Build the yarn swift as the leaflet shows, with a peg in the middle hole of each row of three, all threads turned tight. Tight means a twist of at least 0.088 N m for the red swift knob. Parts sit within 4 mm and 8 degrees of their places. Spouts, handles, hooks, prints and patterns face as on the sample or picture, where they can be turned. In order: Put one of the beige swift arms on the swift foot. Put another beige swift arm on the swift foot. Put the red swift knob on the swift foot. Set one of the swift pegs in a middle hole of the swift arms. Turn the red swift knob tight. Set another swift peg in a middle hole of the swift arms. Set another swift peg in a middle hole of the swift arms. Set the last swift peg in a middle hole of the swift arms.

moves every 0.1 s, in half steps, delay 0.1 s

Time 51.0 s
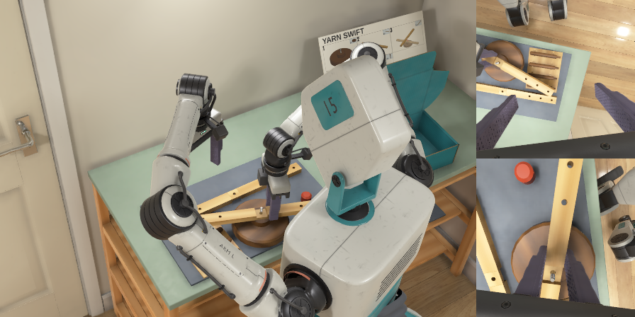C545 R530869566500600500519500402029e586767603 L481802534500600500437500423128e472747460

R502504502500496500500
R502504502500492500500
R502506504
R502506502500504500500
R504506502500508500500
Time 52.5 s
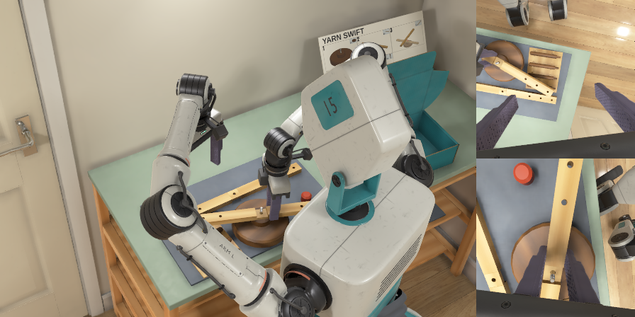C545 R531869566500600500519500402029e586767603 L481802534500600500437500423128e472747460

hold
R496504498500504500500
R496504498500506500500
R498506502500502500500
R498506502498494500500
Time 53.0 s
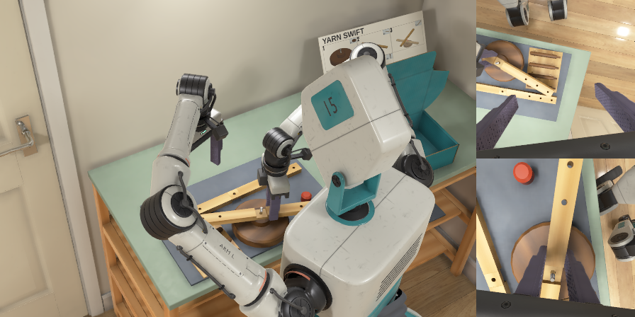C545 R530869566500600500518500402029e586767603 L481802534500600500437500423128e472747460

R500504502500492500500
R502504502500498500500
R500504502500504500500
R502506502500508500500
R502506500500504500500
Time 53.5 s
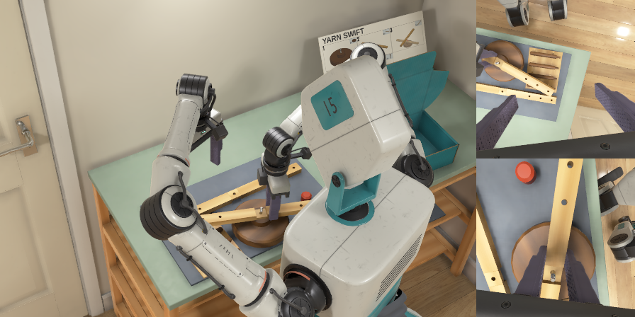C545 R530869566500600500519500402029e586768603 L481802534500600500437500423128e472747460

R504506500500496500500
R502506500500494500500
R504504500
R504506500500502498500
R504506498500506500500
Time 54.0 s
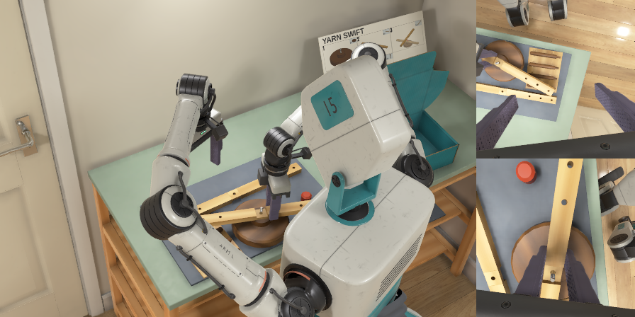C545 R531869566500600500521500402029e586768603 L481802534500600500437500423128e472747460

hold
R504506500498498498500
R502506498498494498500
R502506498500494498500
R502506498500500500500
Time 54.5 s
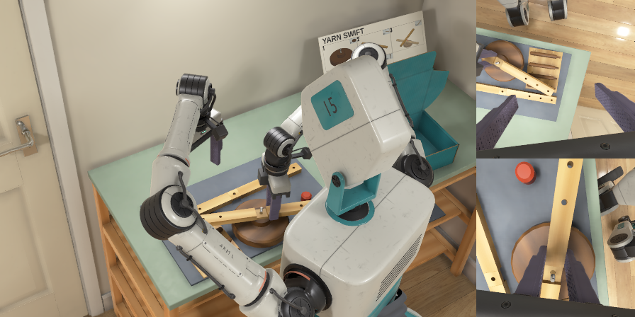C545 R531869566500600500521500402029e587768603 L481802534500600500437500423128e472747460

R502506498500506500500
R502504498500506500500
R500506498498500498500
R500506500498494500500
R502506498500492500500
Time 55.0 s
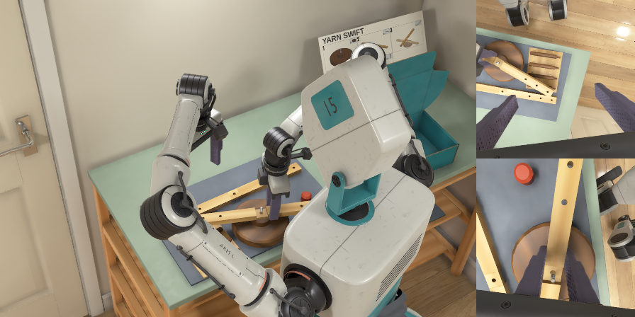C545 R531869566500600500519500402029e586768603 L481802534500600500437500423128e472747460

R500504498500498500500
R500504498500506500500
R502506498500508500500
R502506498498502500500
R500504498498494500500
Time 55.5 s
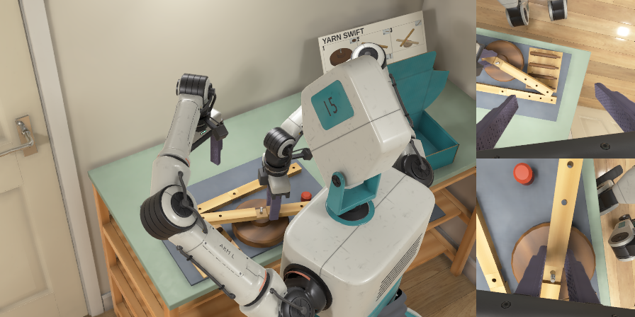C545 R531869566500600500518500402029e586768603 L481802534500600500437500423128e472747460

R500506496500492500500
R502506496
R500504496498504500500
R500506496498508500500
R498506496500504500500
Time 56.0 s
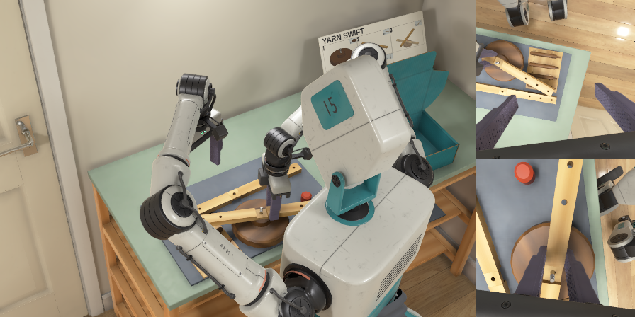C545 R531869566500600500519500402029e587768603 L481802534500600500437500423128e472747460

R498504496500496500500
R498506500498492500500
hold
R500504500500500500500
R500504500500506500500
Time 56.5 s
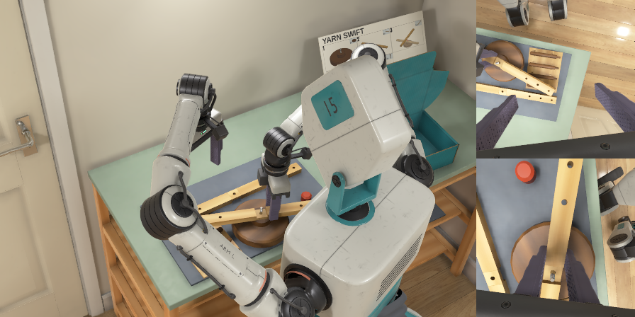C545 R530869566500600500520500402029e586768603 L481802534500600500437500423128e472747460

R500504502
R500506504500500500500
R502506504500494500500
R504506504500494500500
R506504504500500500500
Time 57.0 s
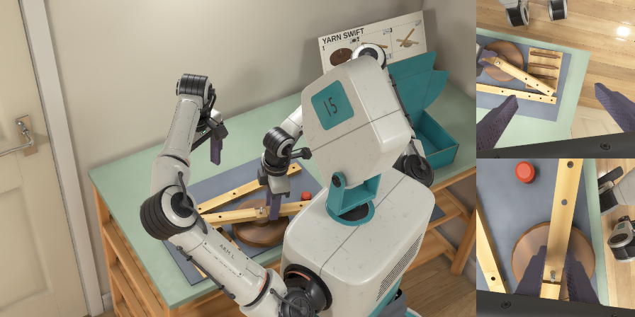C545 R530869566500600500521500402029e586768603 L481802534500600500437500423128e472747460

R506506502500506498500
R504506500500506498500
R506506500500502498500
R506506498500496500500
R504506498500492500500
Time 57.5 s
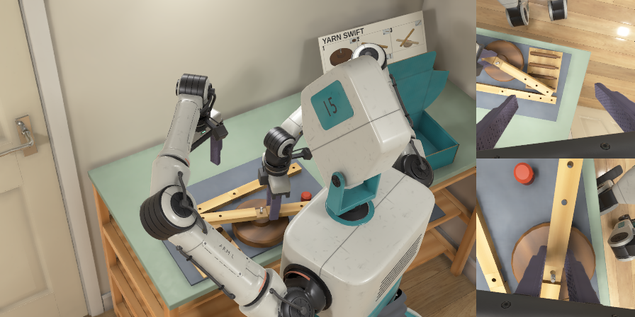C545 R531869566499600500519500402029e587768604 L481802534500600500437500423128e472747460

R504506496500496498500
R504506496498506498500
R504506494498508498500
R502506496
R500506498500496498500
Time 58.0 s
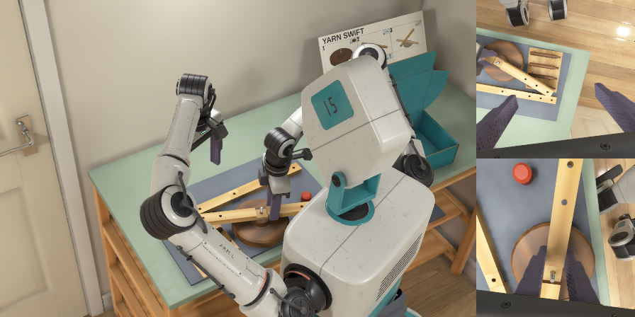C545 R531869566499600500518500402029e587768604 L481802534500600500437500423128e472747460

R500506500500492500500
hold
R500504500500500500500
R500504500500506500500
hold
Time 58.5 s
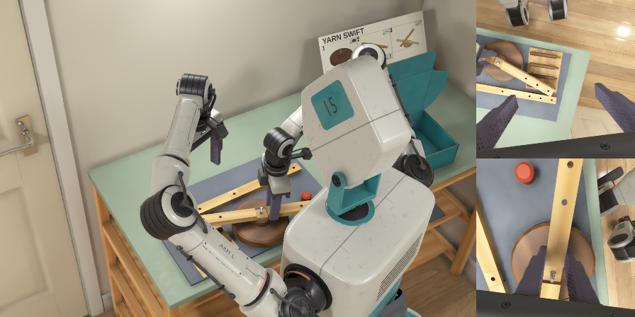C545 R531869566500600500519500402029e587768603 L481802534500600500437500423128e472747460

R500506498500500500500
R500506500500494500500
R500506502498492500500
R500504500
R500504500500504500500
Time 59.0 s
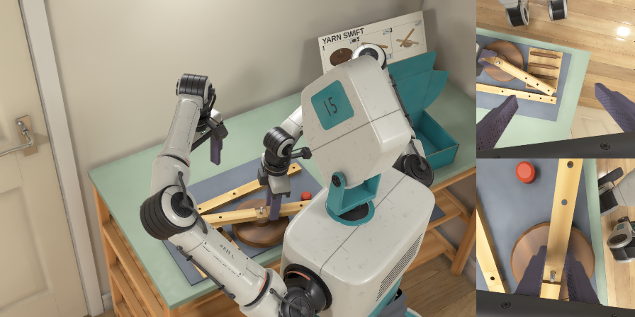C545 R531869566500600500521500402029e587769604 L481802534500600500437500423128e472747460

R502506500500508500500
hold
R502504500500496500500
R502506500500492498500
hold
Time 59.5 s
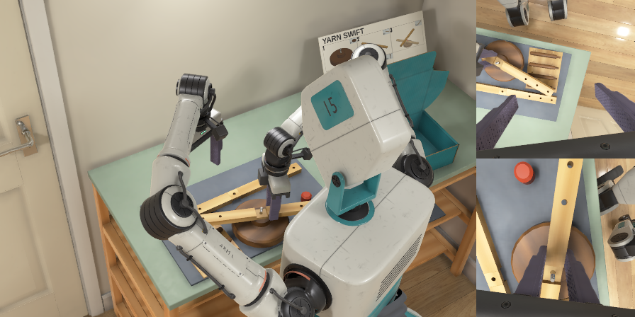C545 R531869566499600500520500402029e587769604 L481802534500600500437500423128e472747460

R502506500500502500500
R502504498500506500500
R502506500500506500500
R502506500500500500500
R500504500500494500500
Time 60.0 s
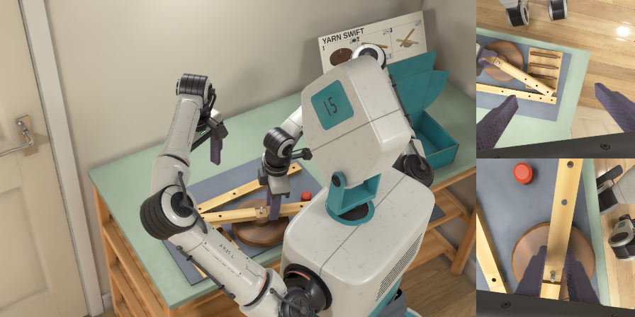C545 R531869566500600500518500402029e587769604 L481802534500600500437500423128e472747460

hold
R502506502
R500506502500504500500
R500506502500506500500
R502504502500502500500
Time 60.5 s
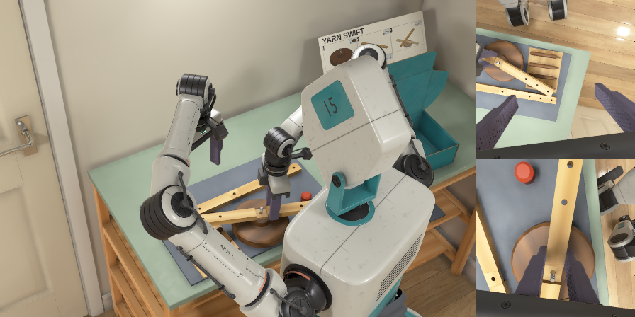C545 R531869566500600500519500402029e587769604 L481802534500600500437500423128e472747460

R504506504500496500500
R504506504500494498500
R502504502
R504506500500504500500
R504506500500508500500
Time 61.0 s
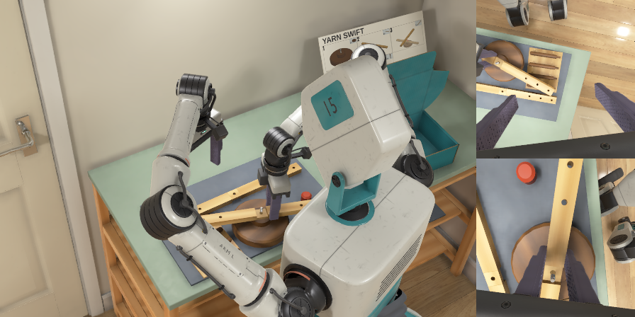C545 R531869566500600500521500402029e587769604 L481802534500600500437500423128e472747460

R504506498
R502506498500498498500
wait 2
R500500500500500500510
R500500500500500500508
hold
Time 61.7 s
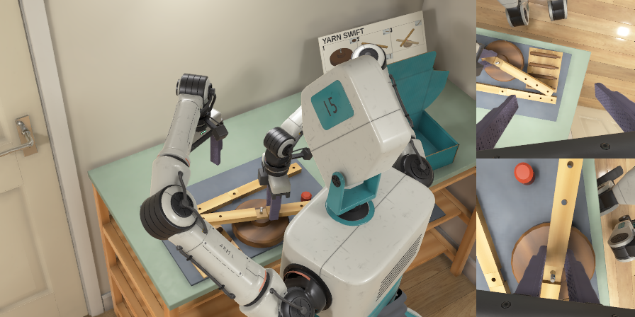C545 R531869566500600500519500402029e587769604 L481802534500600500437500423128e472747460

hold
hold
hold
R500498500
R502490500
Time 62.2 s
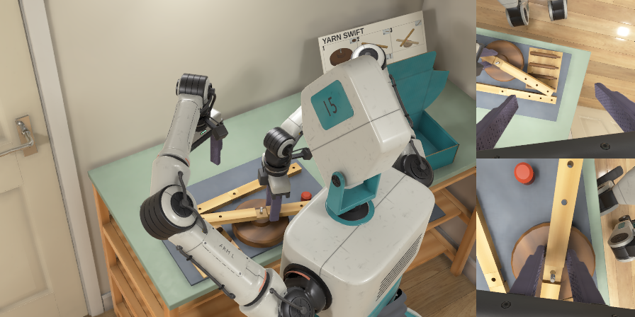C545 R531869566500600500519500402037e587769604 L481802534500600500437500423128e472747460

R502478500500498500500
R493462511500494500500
R480454529498490498500
R464478549498484498500
R453512567500478500500
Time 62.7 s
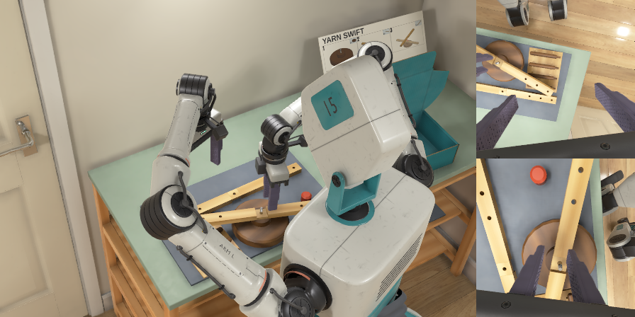C545 R528861570500600499525499403037e590767604 L481802534500600500437500423128e472747460

R448528574500476500500
R448530574502476500500e472526502
R450532570502474502500e470524500
R455534561502476502500
R473534538500482500500
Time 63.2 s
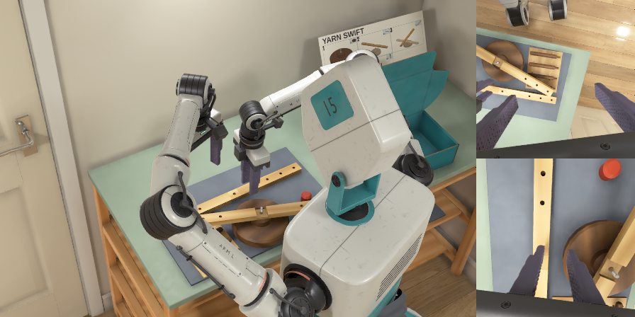C545 R514869590501600499546499411037e584774605 L481802534500600500437500423128e472747460

R489530517500488500500
R496516504502494502500
hold
R500500500
hold
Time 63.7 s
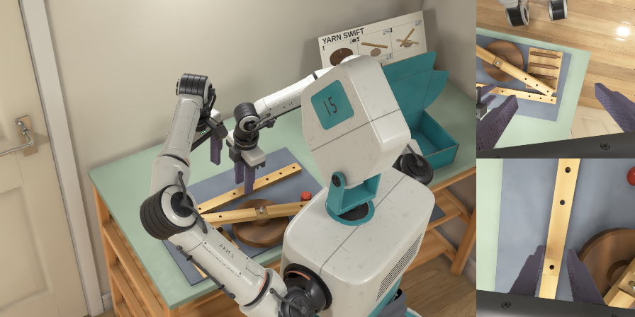C545 R512874593500600500553500415037e580778605 L481802534500600500437500423128e472747460

R500502500
R500506500
R500512502
R500522502500502500500
R500530500
R500526500
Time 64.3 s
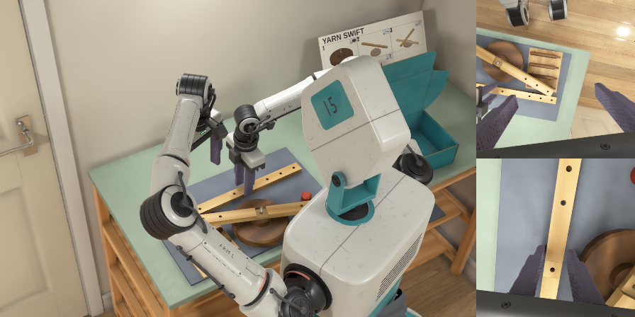C545 R512876594500600500552500415037e580780605 L481802534500600500437500423128e472747460

R500516502
hold
R500502500
hold
hold
R500500500500500500463
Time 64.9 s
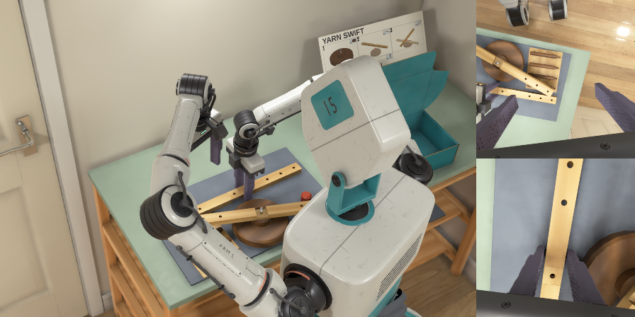C545 R512881594500600500552500415037e579782605 L481802534500600500437500423128e472747460

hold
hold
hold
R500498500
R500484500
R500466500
